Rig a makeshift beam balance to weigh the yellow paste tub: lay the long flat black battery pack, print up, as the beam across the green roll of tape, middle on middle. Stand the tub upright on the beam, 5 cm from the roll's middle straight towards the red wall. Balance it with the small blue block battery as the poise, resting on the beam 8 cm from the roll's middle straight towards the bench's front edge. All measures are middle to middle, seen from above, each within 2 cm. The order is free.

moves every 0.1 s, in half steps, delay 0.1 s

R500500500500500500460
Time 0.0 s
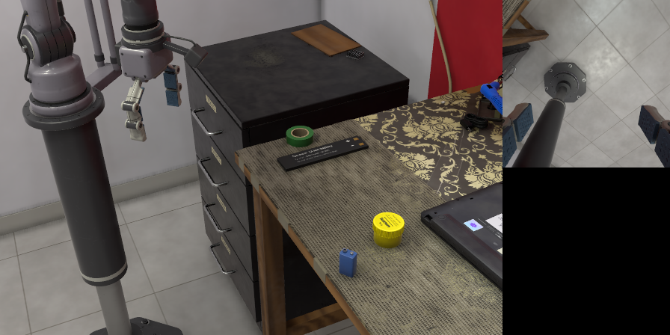C534 R452636482499600500461500408106

R512506511500494500460
R532516529500486500460
R554528548500482500469
R570536562500482500500
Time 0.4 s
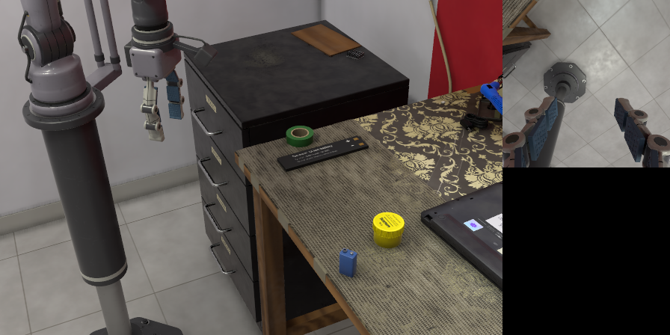C534 R457638486499600500467500406060

R577540569500480500500
R578540570502480499500
R577540569502480499500
R578540570502480499500
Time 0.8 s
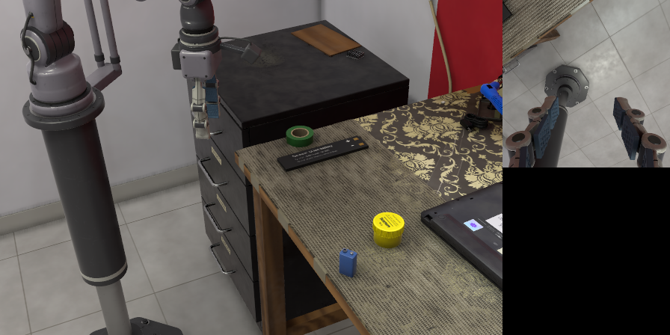C534 R473647501499600500481500402060

R578540570501480497500
R580540569501480497500
R578540570502482499500
R578540570502482499500
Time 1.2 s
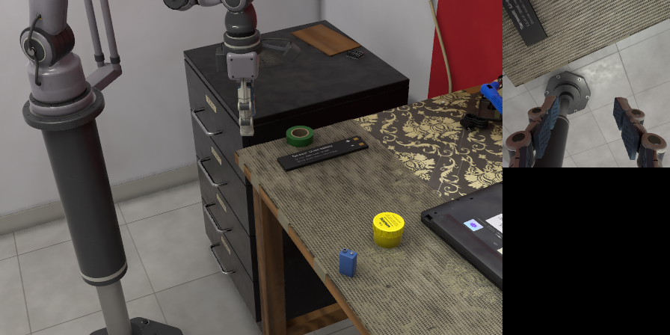C534 R490656516500600500496500400060

R578540570500480500500
R580540569500480500500
R580540569502480499500
R577540569502480499500
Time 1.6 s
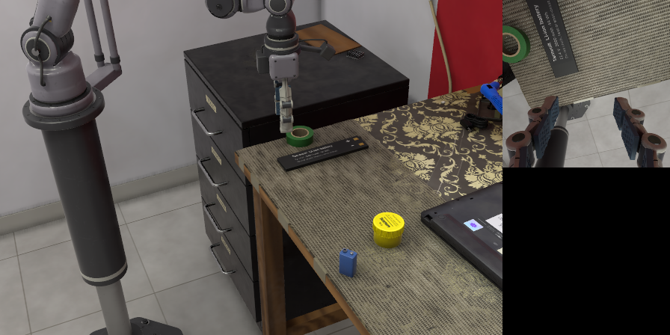C534 R508665531499600500511500401060

R577542569502480499500
R576546567501480497500
R564552556501480497500
R548558543500482500500
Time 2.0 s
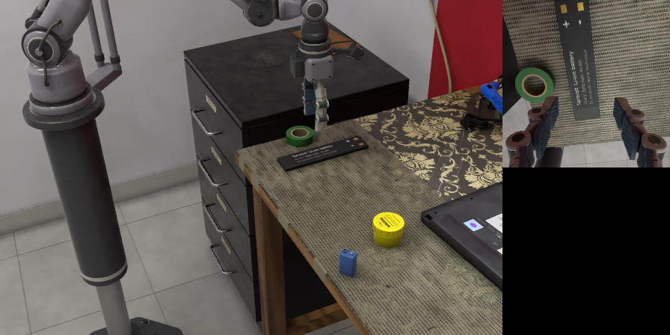C534 R524675546500600500526500403060

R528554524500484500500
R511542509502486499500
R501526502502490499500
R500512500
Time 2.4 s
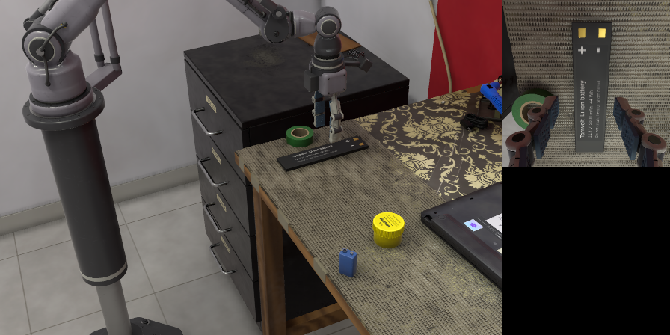C534 R529685551500600500537500407060

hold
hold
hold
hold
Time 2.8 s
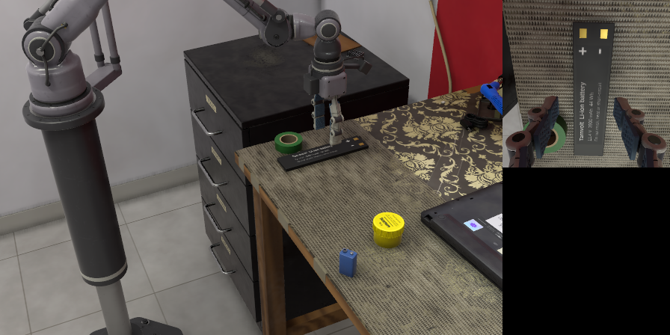C534 R529686551500600500538500407060

R499502498500500500511
R491522489
R483540482
R486542486
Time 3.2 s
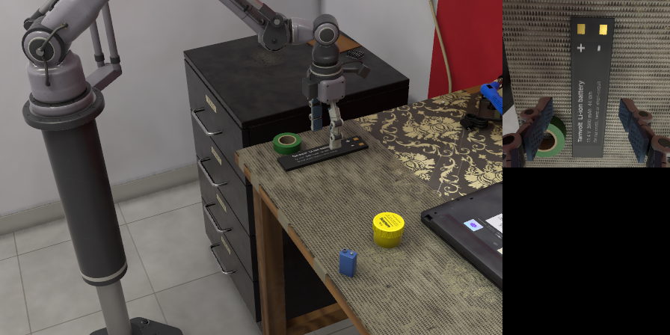C534 R528689549500600500538500407071

R494534494
R499522498
R502512499
hold
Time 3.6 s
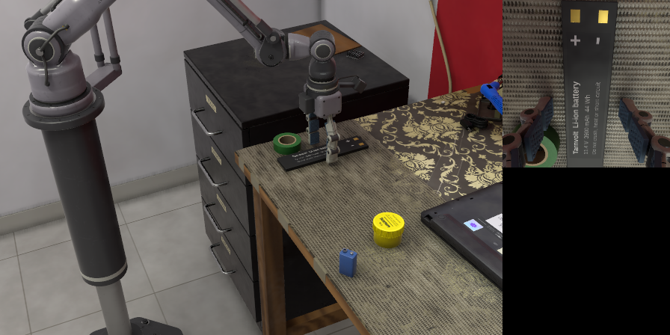C534 R526696548500600500538500407071

hold
R500500500500502500468
hold
hold
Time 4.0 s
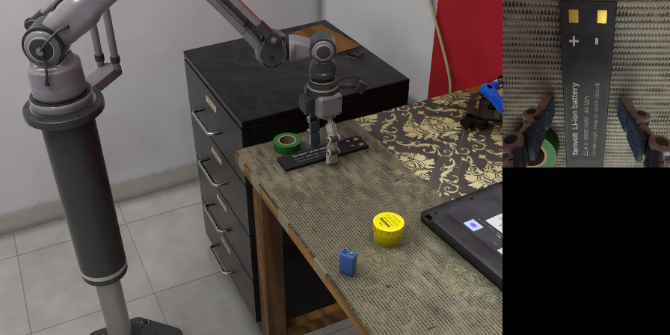C534 R526696548500600500537500407061

hold
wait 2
R498482501
R495464503500500500490
R482452509
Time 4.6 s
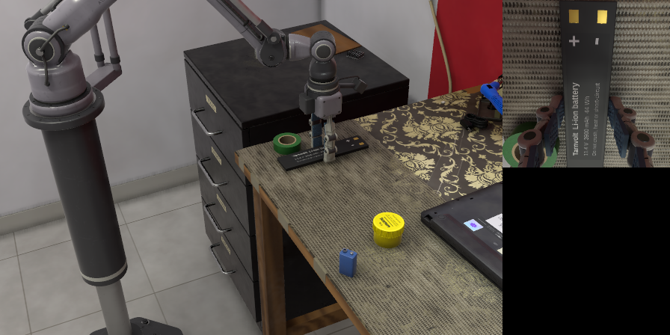C534 R527696548500600500537500407047

R465452516
R446466527
R436484533
R439496531
